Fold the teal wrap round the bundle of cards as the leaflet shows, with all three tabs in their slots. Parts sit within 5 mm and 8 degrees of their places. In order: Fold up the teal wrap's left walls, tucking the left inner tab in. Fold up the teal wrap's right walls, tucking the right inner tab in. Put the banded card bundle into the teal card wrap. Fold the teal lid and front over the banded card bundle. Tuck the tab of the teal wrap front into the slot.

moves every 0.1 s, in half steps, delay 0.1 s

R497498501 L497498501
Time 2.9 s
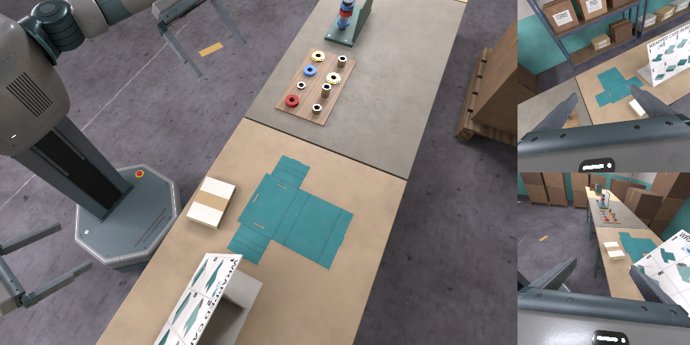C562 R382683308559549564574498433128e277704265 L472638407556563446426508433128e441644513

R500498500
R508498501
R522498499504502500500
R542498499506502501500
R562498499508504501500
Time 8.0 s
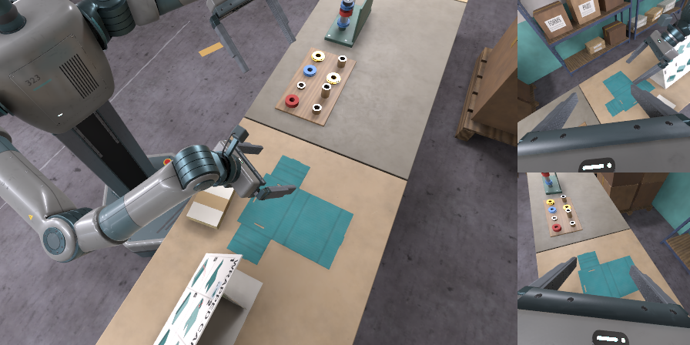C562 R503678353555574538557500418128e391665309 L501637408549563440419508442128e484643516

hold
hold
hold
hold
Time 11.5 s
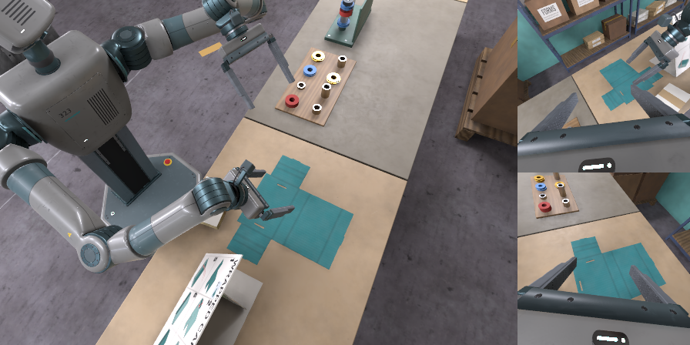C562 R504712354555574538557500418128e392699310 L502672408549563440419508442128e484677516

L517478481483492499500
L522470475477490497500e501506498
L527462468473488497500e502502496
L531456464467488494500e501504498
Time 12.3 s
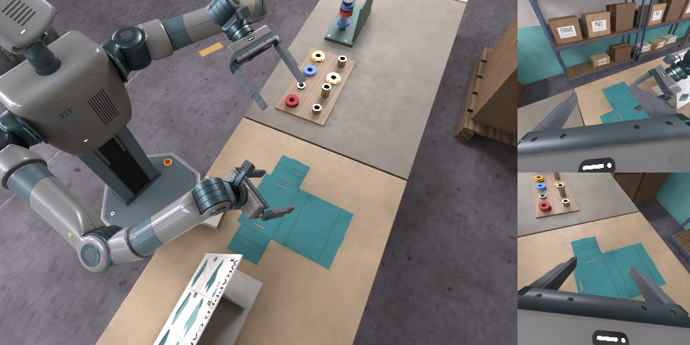C562 R504712354555574538557500418128e392699310 L511662399557544431426493434128e484678515

L535418456448494490500e502510496
L530410456443496490500e502508496
L523406458442500488500e504510495
Re503500503 L514404458443506486500e502514495
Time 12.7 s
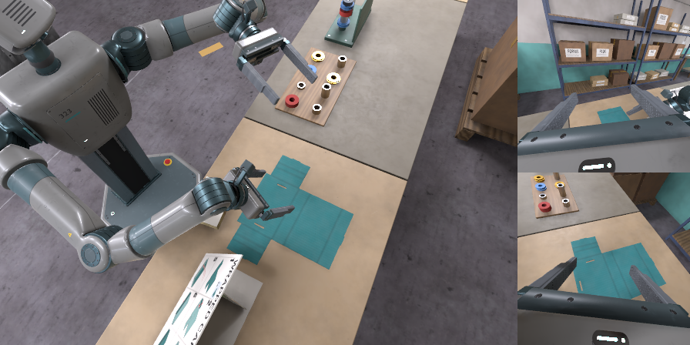C562 R504712354555574538557500418128e392699310 L517649392562521424428477435128e484680515

L502406460444512484500e502516495
L489410460446520483500e502516496
L473418462449526482500e501516492
L457428459453532482500e502516495
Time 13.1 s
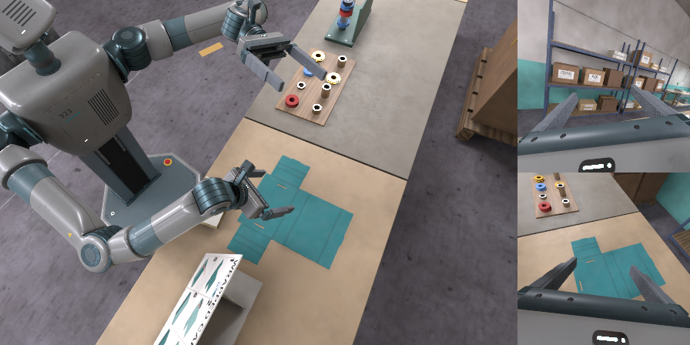C562 R504712354555574538557500418128e392699310 L519635386558492419423464448128e485681514

L440444458461538480500e502518495
L423462455469544480500e503518493
L406482454478550480500e502514495
L389498455487558481500e502514495
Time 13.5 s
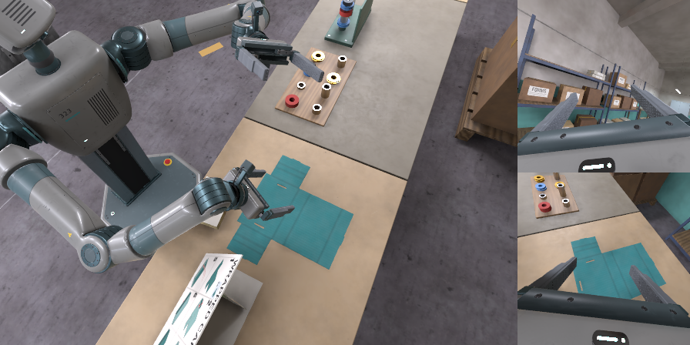C562 R504712354555574538557500418128e392699310 L512625379540467414411462473128e485683513

L371518456496562483500e503512493
L362540461508564486500e502508495
Re501500503 L363558464518562488500e504502491
L371572470527558492500e504498491
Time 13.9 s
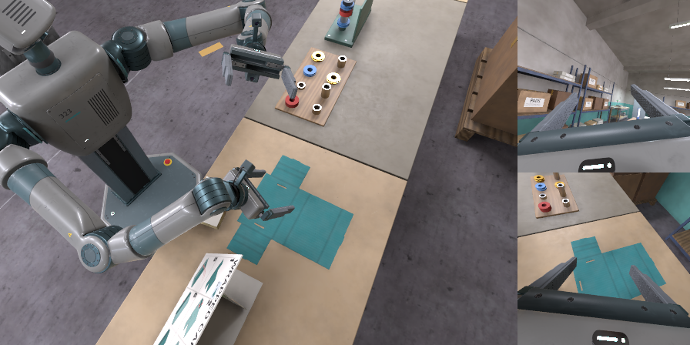C562 R504712354555574538557500418128e392699310 L493627372508461408405470505128e485684513

Re503500503 L383592473538552493500e506498487
L400614474548544495500e506496485
L420632478556536496500e507500484
L442648483563526497500e507498484
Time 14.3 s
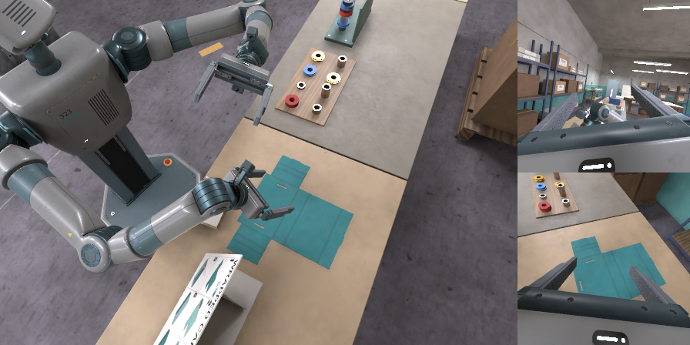C562 R504712354555574538557500418128e392699310 L474640368478477405409471528128e486684512

Re503500503 L463658490567516497500e508500482
L487660499571506497500e508500482
L511660505573494497500e508498482
L532656512571484498500e508496477
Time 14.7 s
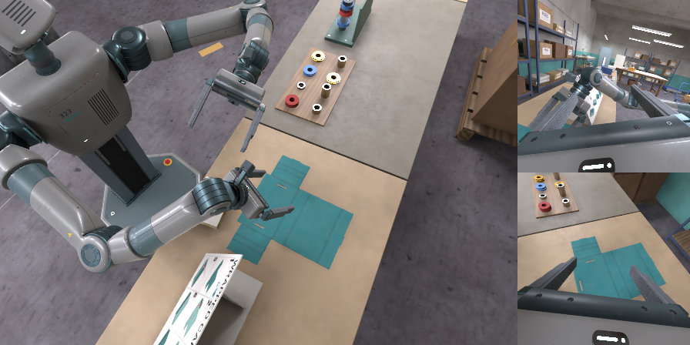C562 R504712354555574538557500418128e392699310 L467664366467511406411463527128e486684509

L552648521569474498500e507496479
L569638528565466496500e507496479
L582626536562458494500e506498485
L592610540555454494500e506498485
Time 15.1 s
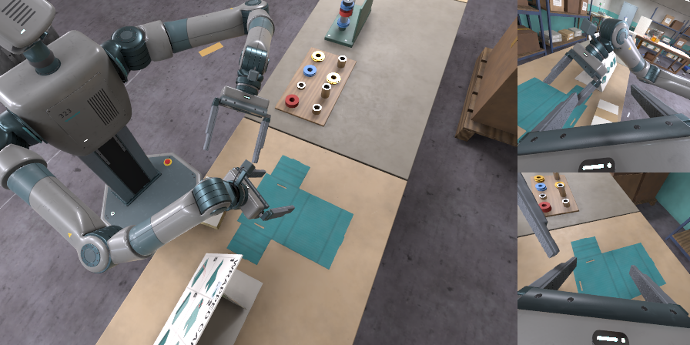C562 R504712354555574538557500418128e392698310 L474689368477546414409458502128e487683507

L598592545549448493500e506496481
L601576549543446493500e506494481
L602560551537444490500e506498481
L599548552531444490500e505496483
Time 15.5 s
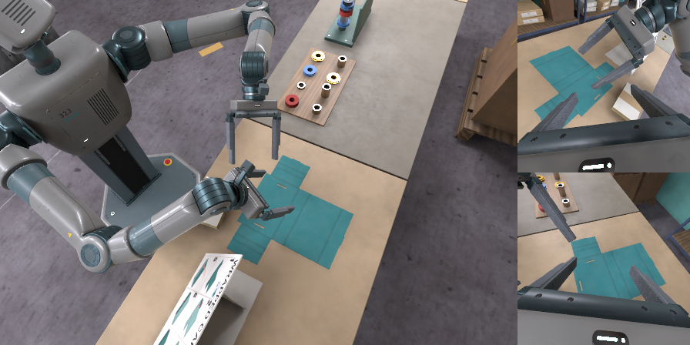C562 R504712354555574538557500418128e392699310 L492707376503571430414467462128e488682505

L595534553525446487500e505500483
L589522552521448487500e505494485
L580514551516450488500e504498491
L571506547512454488500
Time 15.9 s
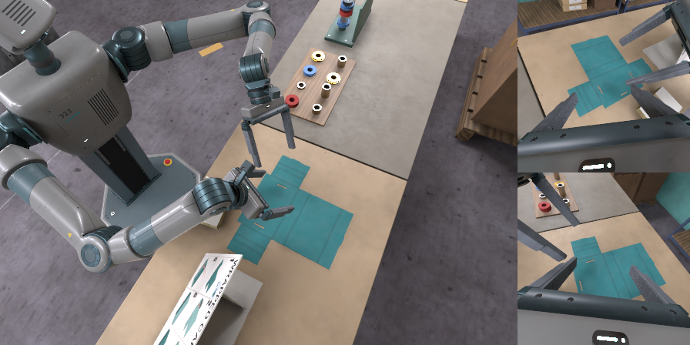C562 R504712354555574538557500418128e392699310 L507713384526579445427479435128e489682503

L562502543509460489500
L552498536507464490500
L544494530504470491500
L533494525503476493500
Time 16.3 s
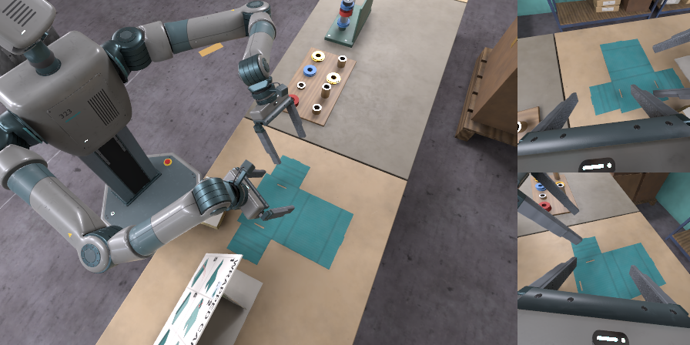C562 R504712354555574538557500418128e392699310 L517714390541580455441485420128e489681503

L522494519502482495500
L514496513502488495500
hold
hold
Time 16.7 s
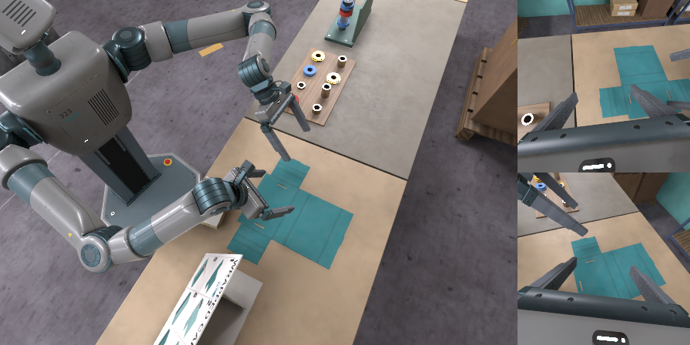C562 R504712354555574538557500418128e392699310 L522713394548579462451488414128e489681502

hold
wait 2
L496496500
L494494499
hold
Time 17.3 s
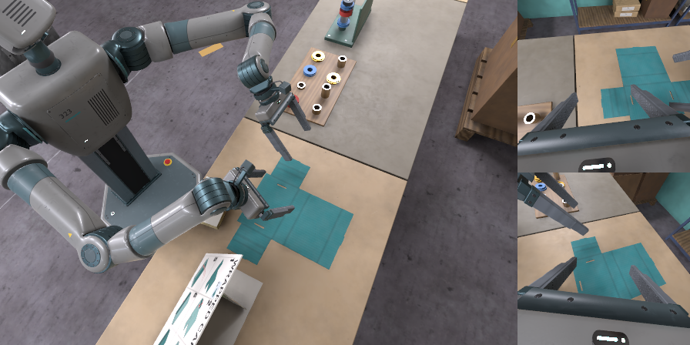C562 R504712354555574538557500418128e392699310 L522713394549578463451489413128e489681502

hold
hold
R497510501500500500460 L496510500500500500460
R497524501500500500460 L496524500500500500460
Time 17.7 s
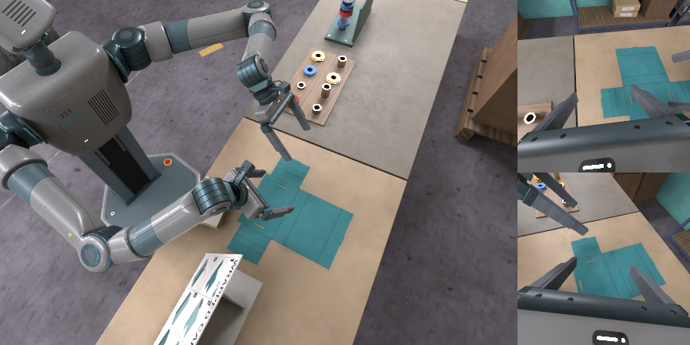C562 R504712354555574538557500418128e392699310 L522713394549578463451489413126e489681502

R498552504500500500460 L496552500498500499460
R498572504500500500460 L498572499498500499460
R498588505500500500460 L496590498500500500460
R498592505500500500478 L496592498500500500484
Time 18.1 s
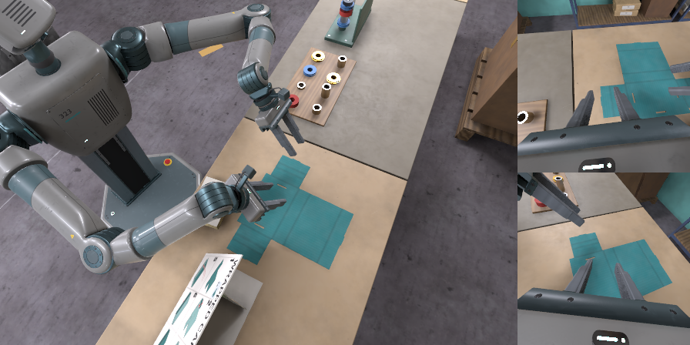C562 R504723354555575538557500418044e390705310 L522724394549578462451489413037e489686503

R498578504 L496578498
R498558504 L496558500
R497534501 L496532500
hold
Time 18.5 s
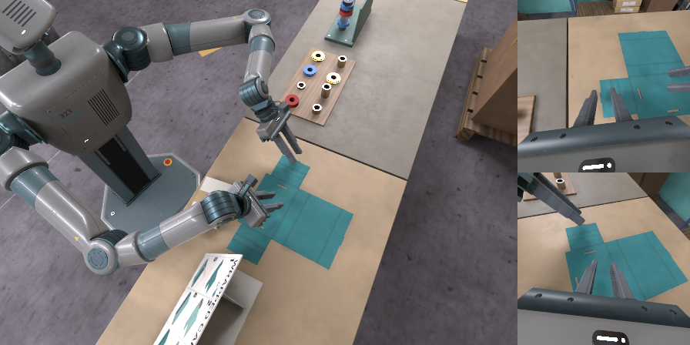C562 R504733355555575538557500418032e389711311 L522734394549578462451489413032e488690504

hold
hold
hold
R497510501 L498510499
R497522501 L498522499
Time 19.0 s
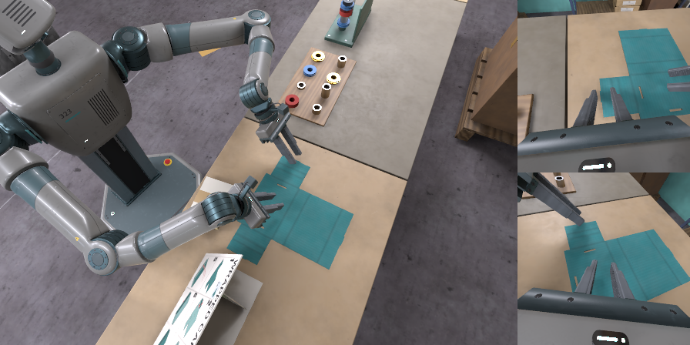C562 R504735355555575538557500418032e389712311 L521735394549578462451489413032e488691504

R497540501 L498530499
R497548501501500498500 L498528499e499508502
R497544501 L497518501
R496538500
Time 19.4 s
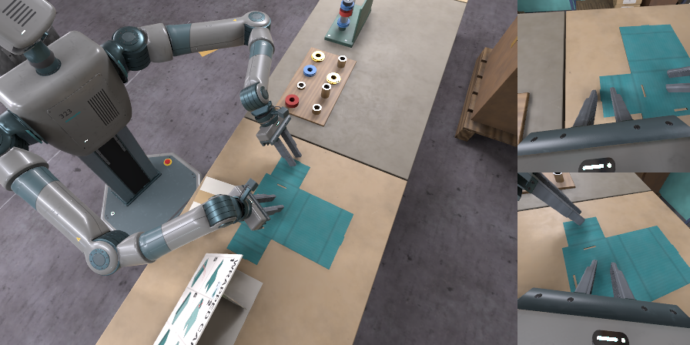C562 R504740355555574538557500418032e388715311 L522740394549578462451489413032e488693504

R496540500
hold
hold
hold
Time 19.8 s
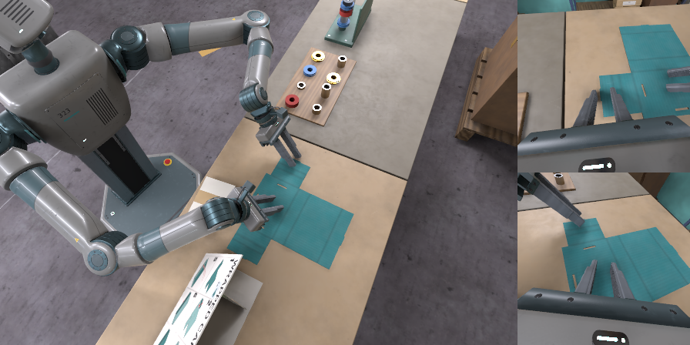C562 R504740355558572539557499418032e386716311 L521740394550578462451489413032e488692504

L493504490
L488502482
L486502476
L486502476504502502500
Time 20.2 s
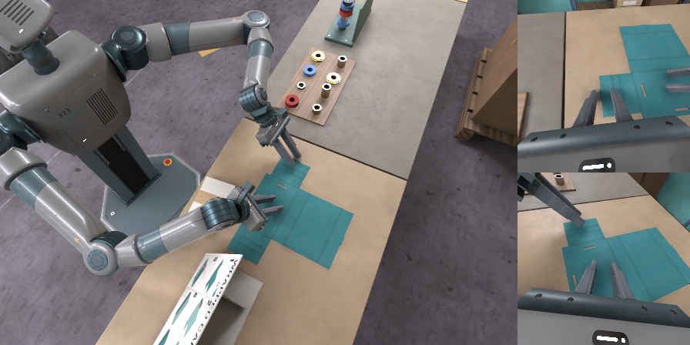C562 R504740355558572539557499418032e386717311 L521740394550578462452489413033e488693503

L492500483508500497500
L493500486514502493500
L493498486517502490500
L493498486520502489500
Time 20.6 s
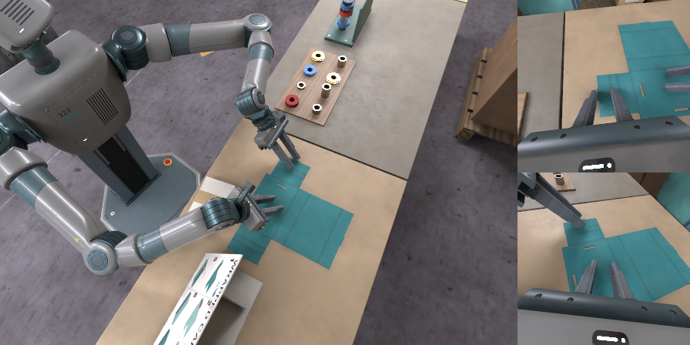C562 R504740355558572539557499418032e386717311 L520740392552579467452495412033e489693499

L493500486523502488500
L493502486525502487500
L493504486525502487500
L493504486525502487500
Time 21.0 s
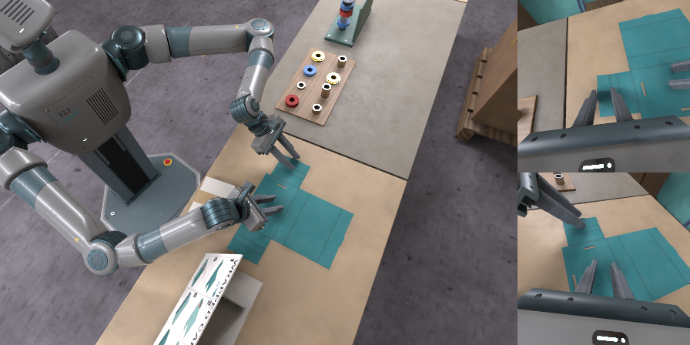C562 R504740355558572539557499418032e386717311 L520739392558578477453510413034e491692491

L491504485525502489500
L491500485522502490500
L491492485518502493500
L490482483513504495500e505484463
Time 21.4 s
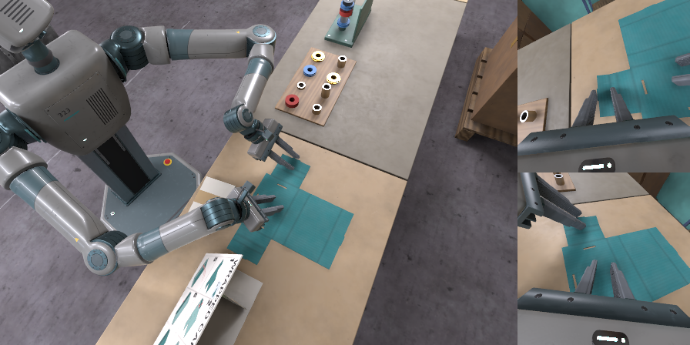C562 R504740355558572539557499418032e386717311 L520738392565575490454528415033e493691480

L486478476502504501500e503484477
L482476470491504505500e501488487
L479478463483502510500e502492501
L478486462476502514500
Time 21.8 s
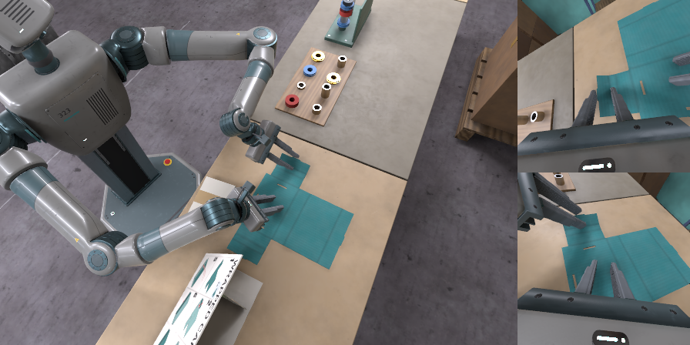C562 R504740355558572539557499418032e386717311 L519735390566575492455531417034e493689478

L484512471470502518500
L492538488467502520500
L498546495473502517500
L498548495483504514507
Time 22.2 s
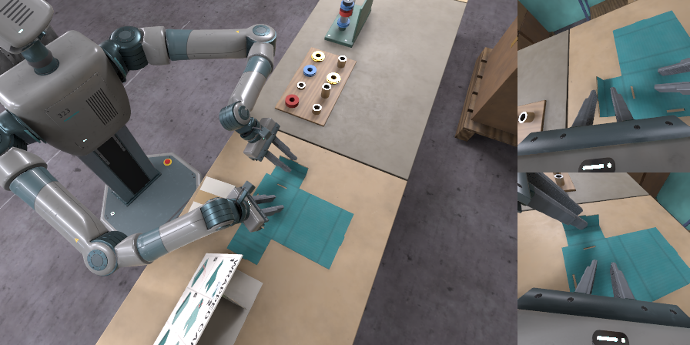C562 R504740355558571539557499418032e387717311 L517732387562576482453517413035e493689481

hold
L486534476493506512500
L483526473
R498540504 L482522470
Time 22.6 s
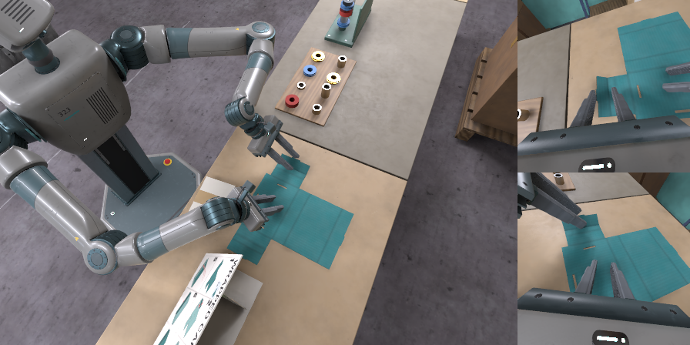C562 R504740355557572539557499418032e386717311 L519736390561577480454513412038e492691486

hold
hold
hold
hold
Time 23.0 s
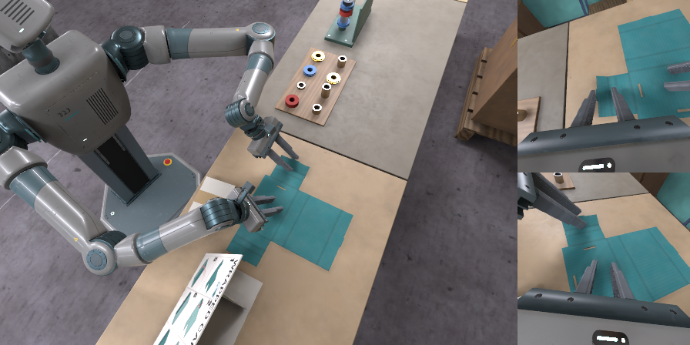C562 R504740354557573538557499418032e386716311 L519737389560577480454513412037e492691486

L483514473492506508490
hold
L484514471492506508484
hold
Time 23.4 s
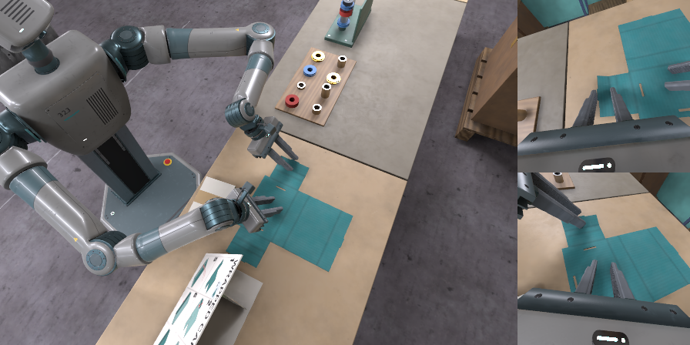C562 R504740354557573538556499417032e386716310 L519737389560577480454513412033e492691485

hold
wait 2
L484514471490508507504
hold
hold
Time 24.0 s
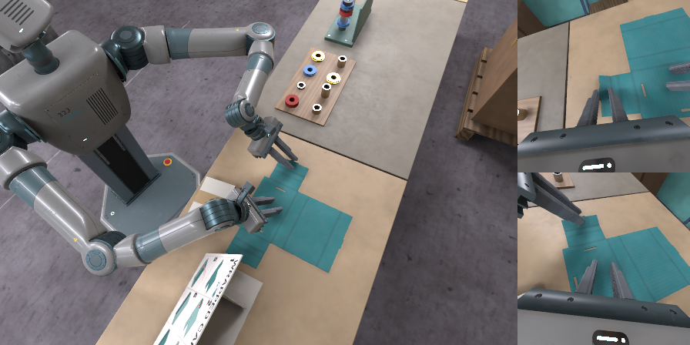C562 R503740354557573538556499417031e386716310 L519736390560577480454513412023e492691485

hold
hold
hold
hold
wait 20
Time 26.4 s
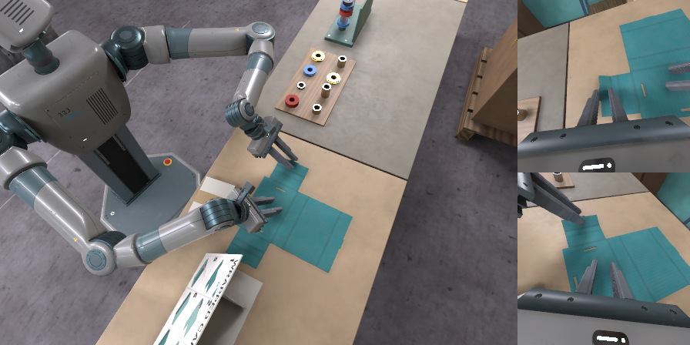C562 R503740354557573538556499417031e386716310 L519736390560577480454513412023e492691486

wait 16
L484512471
L480496465495506507500
L474478454498506505500
L465472435
L459478425498506505500
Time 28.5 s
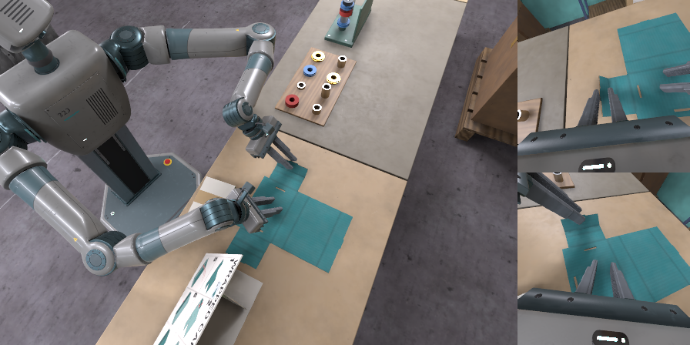C562 R503740354557573538556499417031e386716310 L517732386560577479453513412020e493690483

L464480434496504505500
L472466449494502504510
L481466468494500504500
hold
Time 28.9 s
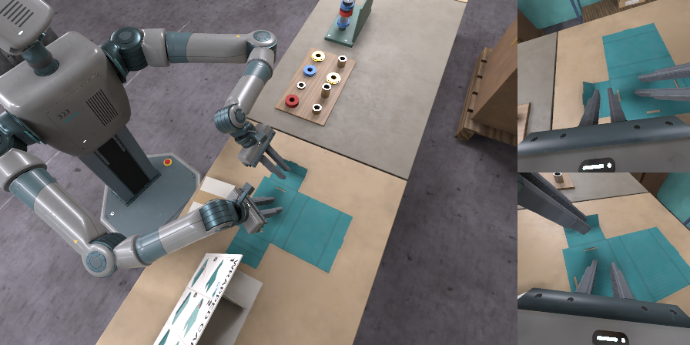C562 R503740354557572539556499417031e386716310 L511728376558578476451510413028e494689473

L496494494499500502490
L501500498
hold
hold
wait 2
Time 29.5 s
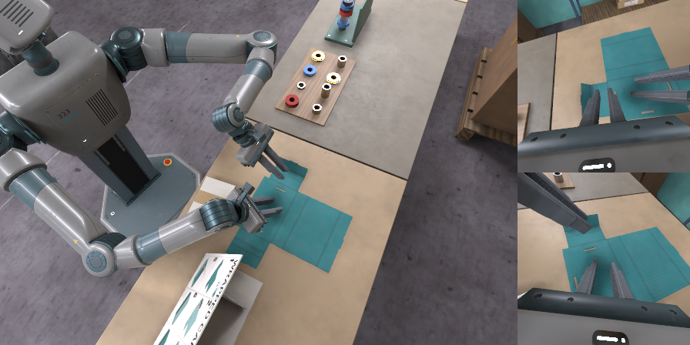C562 R503740354557573538556499417031e386716310 L510727375557579476451509413018e494688472

hold
hold
L505504502
L507506503
hold
L505504502
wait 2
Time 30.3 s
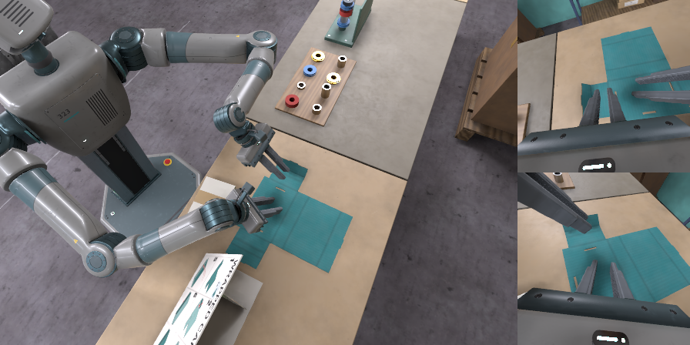C562 R503740354557573538556499417031e386716310 L511727375557579476451509413018e494688472

R501540507 L518500530488498508514
R497540503 L533500558475498513500e488504611
R497540501 L547506582466498518500
L547514586463500519500
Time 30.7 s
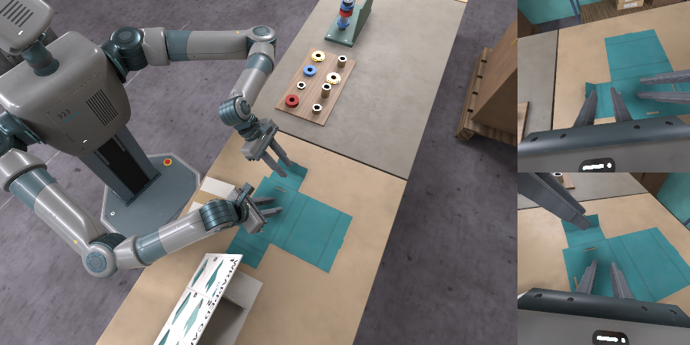C562 R503740354557572539557499418031e386716310 L514727380554579471452500412032e493688479

L534534563466500518500
L519552532472500514500
L503554503
L493542486495500502500
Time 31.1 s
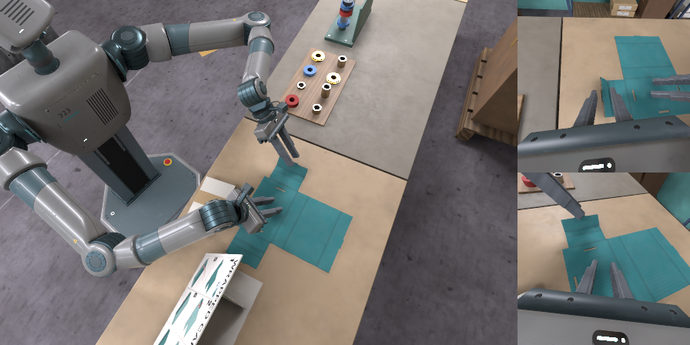C562 R503740354557572539557499418031e386717310 L519733389547577457453480414032e489692501

L489526480508500497500
L488514477517500492500
L491508481523500488500
L491506481525500487500
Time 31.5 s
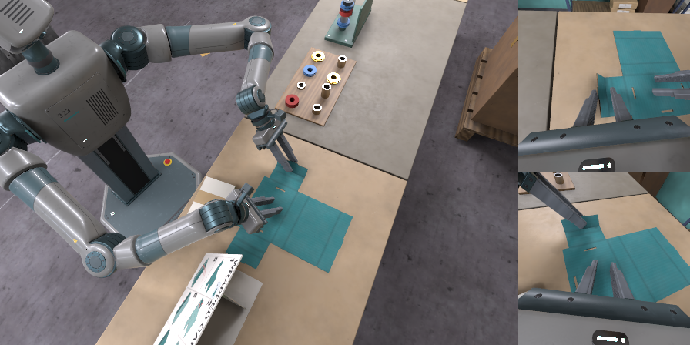C562 R503740354558572539557500418031e386717310 L517737387548578459452484413032e489695499

L491510481531500483500
L492512483534500482500
L495510487528500486500
hold
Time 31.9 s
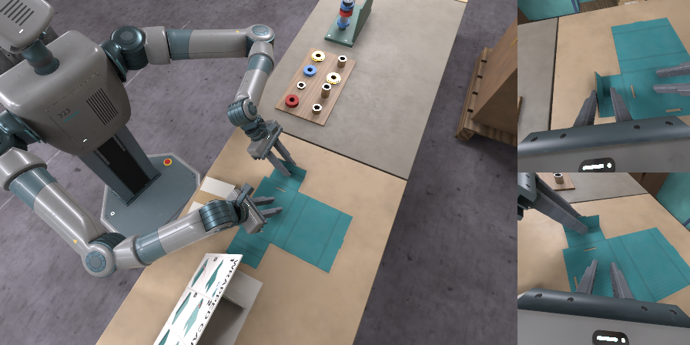C562 R503740354558572539557500418031e386717310 L516738384555579472452503412032e492694488

hold
L500502500
hold
hold
hold
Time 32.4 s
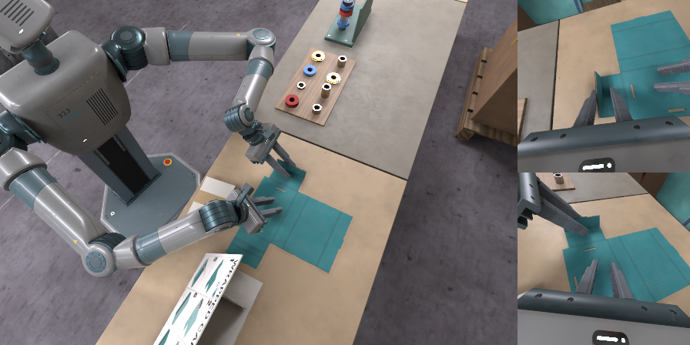C562 R503740354558572539557500418031e386717310 L516739384557579476452508413032e492694483

hold
L497500497
Le502492496
L498500495
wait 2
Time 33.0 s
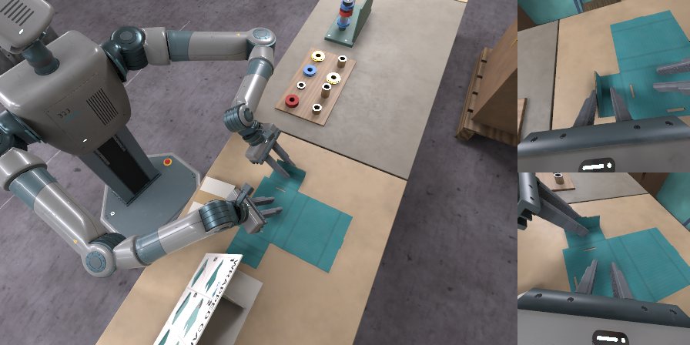C562 R503740354558572539557500418031e385717310 L516739383557579476452508413032e493693482

hold
L501500498500500500485
hold
hold
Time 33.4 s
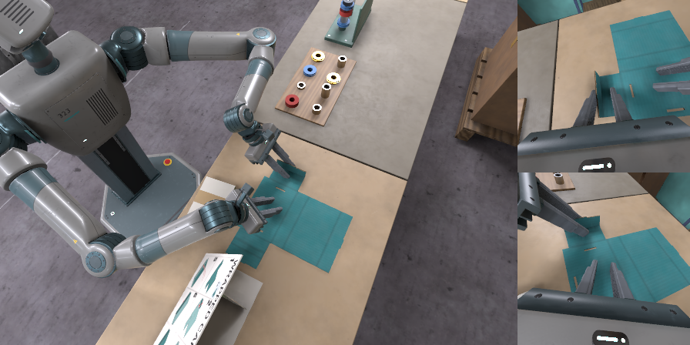C562 R503740354558572539557499418031e386717310 L516739383557579476452508413031e493693482

hold
L499498497
L495482491503500499500
L489464480505500498500
L478456460
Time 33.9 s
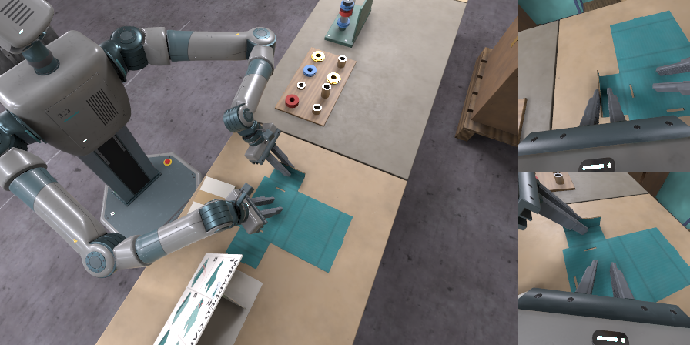C562 R503740354558572539557499418031e385717310 L516738383557579476452508413017e493693482

L469458442503500497500
L465460435497502501500
L466462437494502504500
L477472457
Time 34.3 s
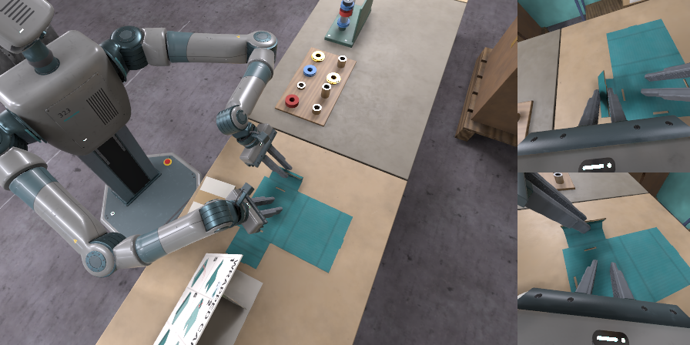C562 R503740354557572539557499418031e386717310 L512731377559578479453512412019e494690472

hold
L494494489
hold
hold
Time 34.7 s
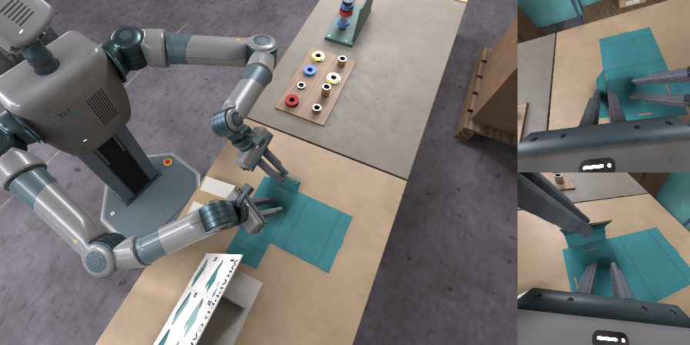C562 R503740354558572539557499418031e386717310 L510727372558579477453509412018e494688468

hold
hold
hold
L510484517491500505519
